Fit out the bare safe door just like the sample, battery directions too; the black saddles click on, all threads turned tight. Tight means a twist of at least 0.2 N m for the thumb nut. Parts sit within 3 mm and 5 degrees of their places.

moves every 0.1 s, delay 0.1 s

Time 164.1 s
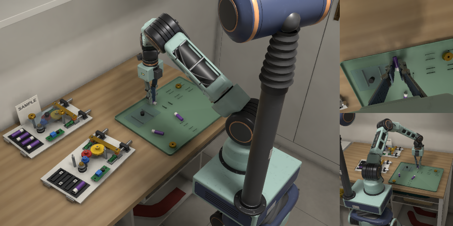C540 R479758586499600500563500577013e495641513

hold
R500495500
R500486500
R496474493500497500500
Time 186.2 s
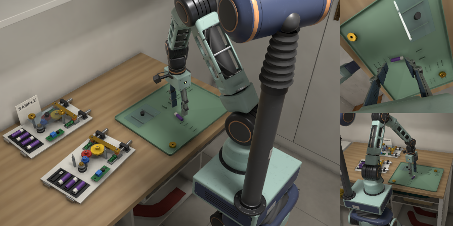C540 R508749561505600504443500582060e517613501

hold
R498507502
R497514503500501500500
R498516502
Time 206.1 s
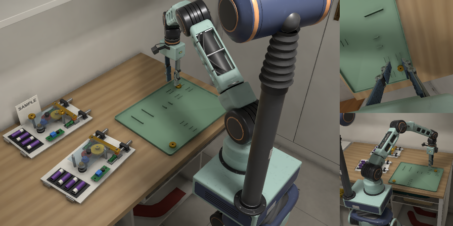C540 R504747611500600498426501568037e520641535

R507505511e505508507
R501501503
hold
hold
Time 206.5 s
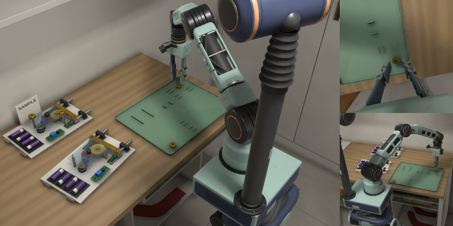C540 R507749615499600499423500564037e521643537

R500500500
hold
hold
R501507499
R502513499501500500500
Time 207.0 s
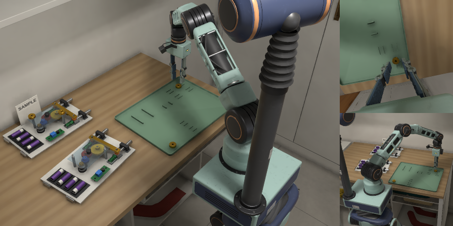C540 R507750615499600499423500564037e521643537

R502515499
R500513499
R500510500
R500507500
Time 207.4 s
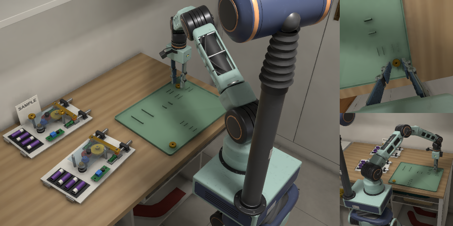C540 R508756614499600500423500564037e521645538

R500504500
hold
hold
hold
R500500500500500500480
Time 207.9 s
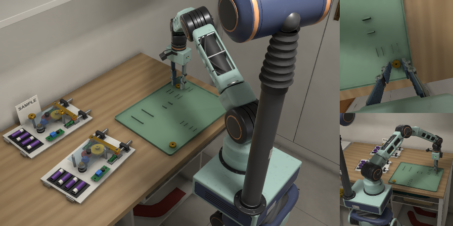C540 R508757614499600500423499564037e521646538

hold
hold
hold
hold
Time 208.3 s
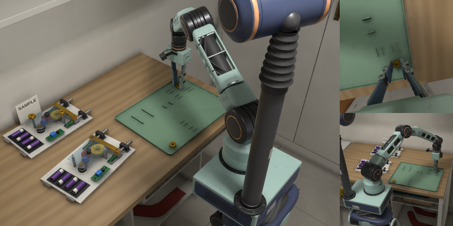C540 R508757614499600500423500564026e521646538

hold
R500494500
R500485499
R493478487500494500500
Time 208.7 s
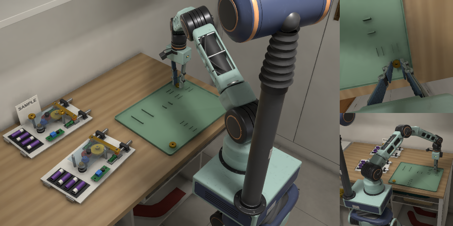C540 R508754614499600500423499564026e521644537

R480475468500485500500
R471478453500479499500
R468484446499475499500
R467490444499474500500e492471467
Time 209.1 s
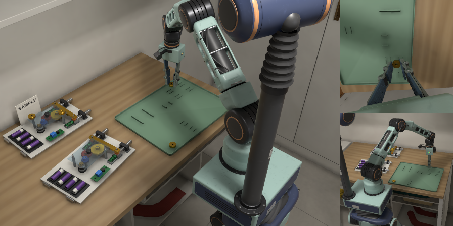C540 R497745596500600501408499539026e519629524

R466492445499474500500e492476468
R466492445499475500500e495479470
R466492444499474500500e497480471
R467492444499474500500
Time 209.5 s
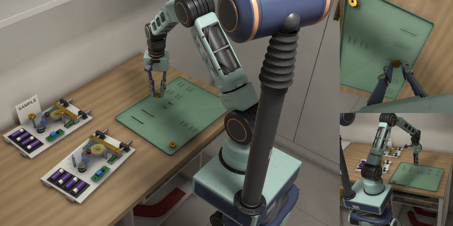C540 R482742571499600501400499500026e516618510

R467492445499474500500
R467492446499475500500
R466492445499475500500
R466492445499475500500
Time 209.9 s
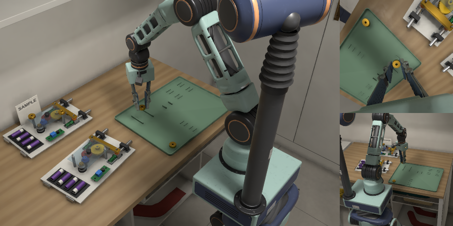C540 R468738547500600500407500462026e516612499

R466492444499474500500e494494477
R467493445500474500500
R467493446500475500500
R466495445499474500500
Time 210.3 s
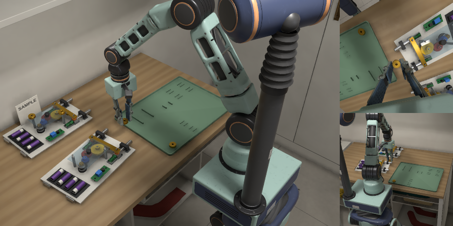C540 R453735522500600501430500429026e514610489

R466499446499475500500
R472505453499479500500e489506496
R482511470499487501500e490507504
R492512487499493501500e494506506
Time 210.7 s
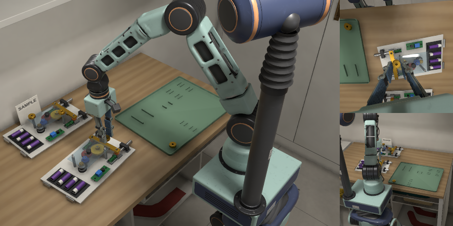C540 R441737502500600500455500411026e508612487

Re497503504
hold
R500499500
hold
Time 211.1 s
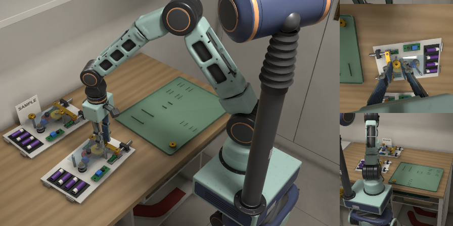C540 R440738501500600500457500410026e508613488

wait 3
R500501501
R500503501
R500504501e500502506
R500504501e501503508
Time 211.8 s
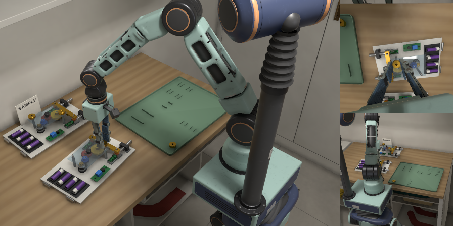C540 R440739501500600500457500410026e507614489

R500504501e500502506
R500505500e499502503
R500505500e498502501
R500505500e498502501
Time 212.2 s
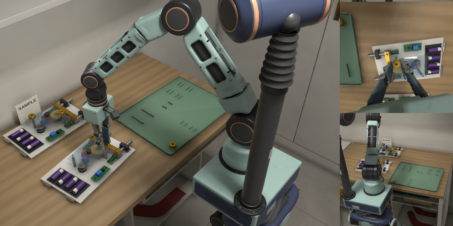C540 R441741501500600500457500410026e507615491

R500504500
R500500500
hold
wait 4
R499500500500504500500
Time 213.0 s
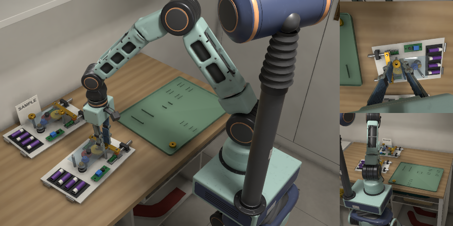C540 R441742501500600500457500410026e507615491

R499500500500524500500
R499500500500546501500
R500500501501555501500
R500500501501556500500
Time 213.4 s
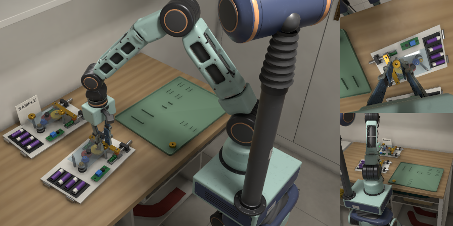C540 R441742501499600500420499439026e505614486

R500500501500557500500
R500500501500556500500e494500482
R500499501500556500500
R501499501501558500500
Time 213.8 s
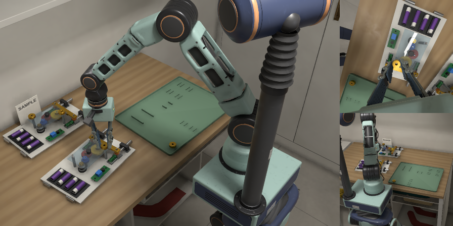C540 R440742501499600499402500522026e503614479

R501499501501557500500
R501499501501556500500
R501499501500557500500
R502499501500557500500e494503481
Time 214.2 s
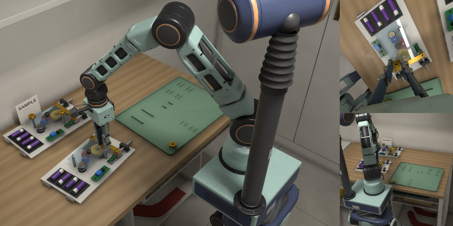C540 R440742501499600499453500588026e501615473

R502499501501558500500
R502499501501557499500
R502499501500557499500
R502499501500556500500
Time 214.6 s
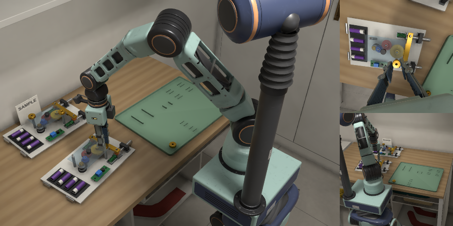C540 R440742501499600500538501592026e498617465

R502498500500557500500
R502498500500558500500e493507479
R501498500500557500500
R501498500500557500500
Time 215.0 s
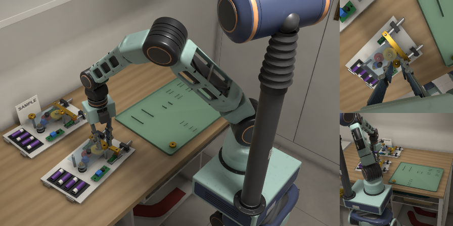C540 R440742502499600499595501530026e496620457

R501498500500556500500
R501498500501556500500
R501498500501557500500
R500498500500558500500e492514479
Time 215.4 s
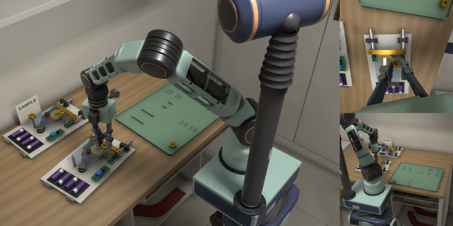C540 R440742501499600500585501447026e493624449

R500498500500556500500
R500497500501556500500
R500497501501556500500
R500497501501557501500
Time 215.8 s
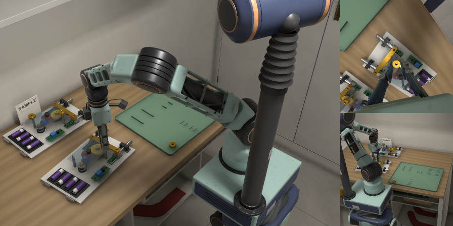C540 R441742501500600500514500401026e489630441

R500497501501556501500e493516483
R500497501501553500500
R500497502501534500500
R500497502
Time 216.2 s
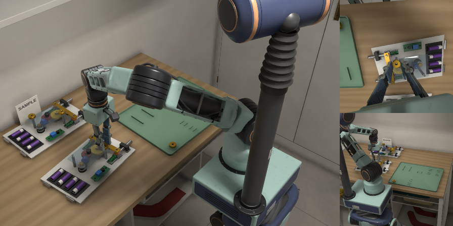C540 R441743501500600500439500420025e487636436

hold
hold
R500500500500500500500
hold
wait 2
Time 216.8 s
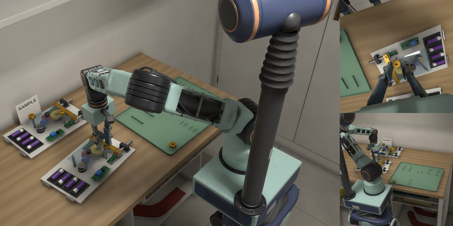C540 R440743501500600500436500424025e487637436

R500500500500500500500
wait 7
R500500500500500500510
hold
hold
hold
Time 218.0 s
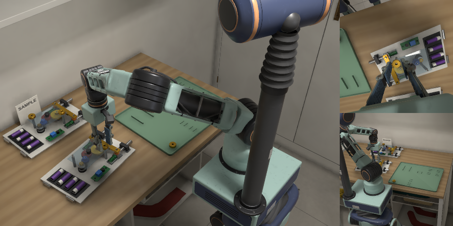C540 R440743501500600500436500424036e487636436

R500500500500497500500
R500499501500477500500
R500498502500455500500
R500498502500445500500
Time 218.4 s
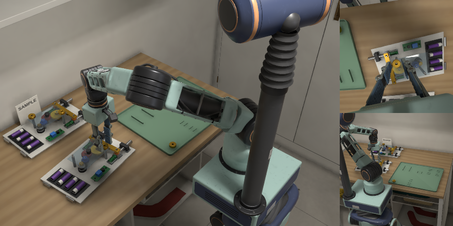C540 R440742501500600500465500406036e488633439

R500499500500443500500e507485514
R500500500500443500500
R500500500500443499500
R500500500500443499500
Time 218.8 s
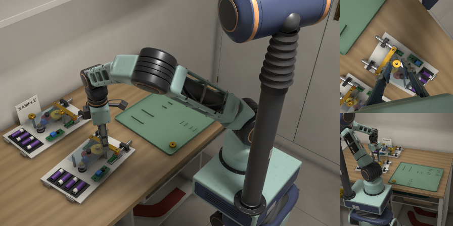C540 R440742502500600500550500413036e491626446

R500500500500444500500e507488516
R500500500500443500500
R501500500500444500500
R500500500499443499500
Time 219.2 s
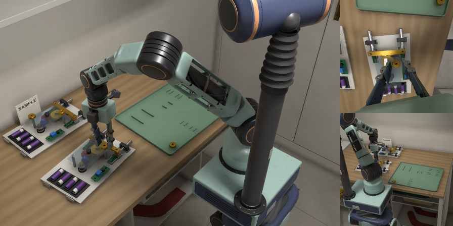C540 R441742502499600500598501482036e494621454

R500500500499444499500
R499500500500443500500e506493516
R501500499500444500500
R500500499500443500500
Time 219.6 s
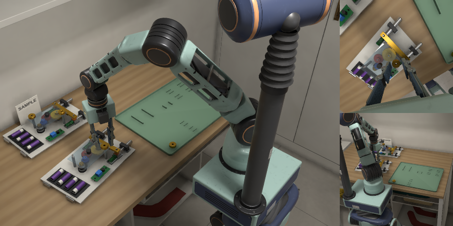C540 R441742501499600500578500563036e497618461

R500501500500443499500
R500500501500444499500
R500500500499442500500e505497516
R500500500499443500500
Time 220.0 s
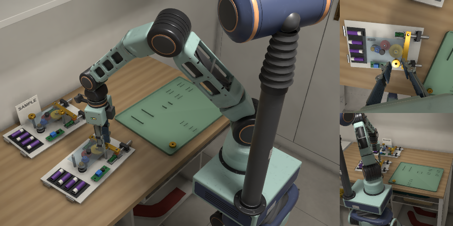C540 R440742502500600500502500600036e500616469

R500501499500443500500
R500500500500444500500
R500500500500443499500
R500500500500443500500
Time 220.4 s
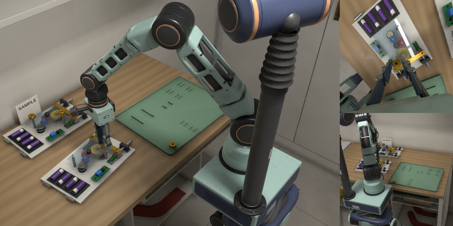C540 R441742502500600500425500566036e502615477

R500501500500443500500
R500500500500442500500e504500514
R500500500500443500500
R500500499500444500500
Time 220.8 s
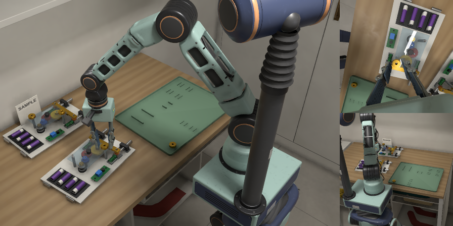C540 R440742501499600500401499484036e504614483

R500500500500444499500
R500500500500444499500
R500501500499446500500e504502514
R500501500499465500500
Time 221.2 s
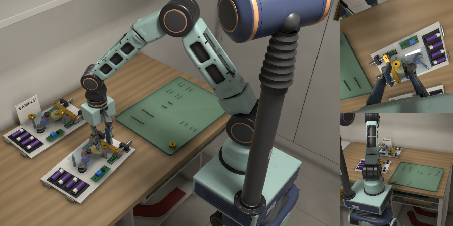C540 R440742502500600500447500415036e506615490

R500500500500487500500
hold
hold
R500500500500501500481
hold
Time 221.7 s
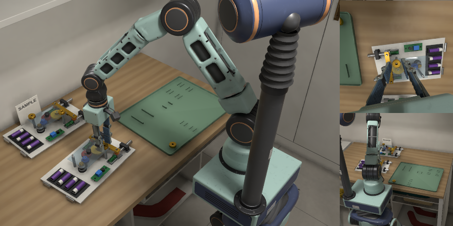C540 R441742502500600500457500410036e507615491

hold
hold
hold
hold
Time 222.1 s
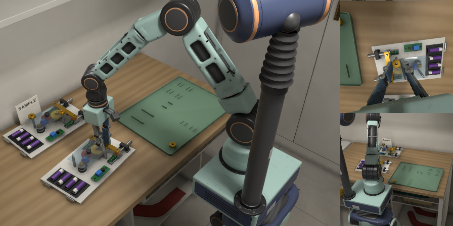C540 R440742502500600500457500410026e506615491

R500500500500503500500
R500500500500522500500
R500500500500544500500
R500500500500554500500
